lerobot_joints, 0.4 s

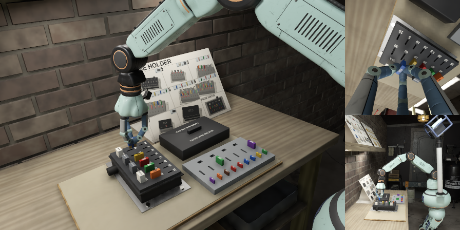R joints -30 46 75 2 51 -155, 528 328 125, 2 10 -99, -100 -7 -3, 3, tips 0 -13 145, 3 6 145, -7 5 145. Torso joints 306. Base. Camera -175 546 555, 80 -41 -44, -48 -87 -6
{"j1.pos": -29.8, "j2.pos": 45.5, "j3.pos": 74.8, "j4.pos": 1.9, "j5.pos": 50.9, "j6.pos": -155.5, "grip.pos": 2, "thumb_x.pos": 0.0, "thumb_y.pos": -13.2, "thumb_z.pos": 145.3, "index_x.pos": 2.8, "index_y.pos": 5.5, "index_z.pos": 145.4, "middle_x.pos": -6.9, "middle_y.pos": 5.2, "middle_z.pos": 144.6, "t1.pos": 305.6, "forward.pos": 0.0, "left.pos": 0.0, "turn_left.pos": 0.0}

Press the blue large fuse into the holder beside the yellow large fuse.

{"j1.pos": -29.4, "j2.pos": 45.7, "j3.pos": 75.0, "j4.pos": 3.2, "j5.pos": 50.4, "j6.pos": -157.0, "grip.pos": 23, "thumb_x.pos": 0.0, "thumb_y.pos": 14.3, "thumb_z.pos": 127.0, "index_x.pos": -26.9, "index_y.pos": -15.4, "index_z.pos": 113.4, "middle_x.pos": 23.6, "middle_y.pos": -13.7, "middle_z.pos": 115.3, "t1.pos": 305.6, "forward.pos": 0.0, "left.pos": -0.1, "turn_left.pos": 0.0}
